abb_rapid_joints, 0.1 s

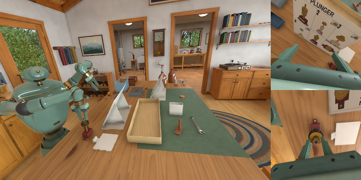R joints 112 -1 -87 56 135 -119 -18, 594 22 156, 0 0 -100, 90 44 0, 33. L joints 160 38 -122 105 139 -111 131, 528 263 318, 35 31 -88, 66 -75 0, 110. Torso joints 209. Base. Camera 1321 -392 630, -48 80 -36, 87 49 -8
T_ROB_R: MoveAbsJ [112.1,-1.5,-87.3,55.9,135.3,-118.9,-18.0], vmax, fine, tool0;
T_ROB_R: g_MoveTo 32.7;
T_ROB_L: MoveAbsJ [160.3,38.5,-122.1,105.4,139.5,-110.6,131.3], vmax, fine, tool0;
T_ROB_L: g_MoveTo 110.0;
Set_torso [209.4];
Set_base [0.0,0.0,0.0];

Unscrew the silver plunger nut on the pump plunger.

T_ROB_R: MoveAbsJ [114.9,-1.6,-92.8,55.7,138.4,-114.5,7.5], vmax, fine, tool0;
T_ROB_R: g_MoveTo 33.3;
